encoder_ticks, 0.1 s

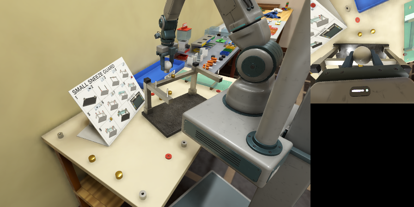R joints -11 33 -19 113 17 36 -20, 527 -31 217, 1 0 -100, 3 -100 0, 50. Torso joints 607. Base. Camera -186 611 630, 65 -51 -56, -63 -78 -2
1918,2419,1831,3333,2244,2462,1815,50,607,0,0,2048

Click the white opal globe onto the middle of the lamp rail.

1883,2345,1808,3378,2213,2492,1847,40,607,0,0,2048
